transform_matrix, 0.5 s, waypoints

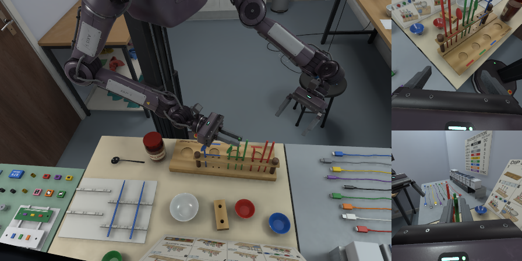R 429 -214 211, 99 10 -8, 10 -99 1, 15. L 542 -8 158, -24 -66 -71, -94 34 0, 110. Base. Camera 623 -640 831, -41 49 -77, 82 57 -9
right matrix: 0.080 0.104 0.991 0.429 0.016 -0.995 0.103 -0.214 0.997 0.008 -0.081 0.211; gripper: 0.015
left matrix: -0.241 -0.940 -0.242 0.542 -0.667 0.341 -0.663 -0.008 0.705 0.001 -0.709 0.158; gripper: 0.110
base: 0.000 0.000 0.000

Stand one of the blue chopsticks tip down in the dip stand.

right matrix: 0.090 0.095 0.991 0.409 0.015 -0.995 0.094 -0.218 0.996 0.006 -0.091 0.213; gripper: 0.013
left matrix: -0.241 -0.940 -0.242 0.542 -0.667 0.341 -0.662 -0.008 0.705 0.002 -0.709 0.157
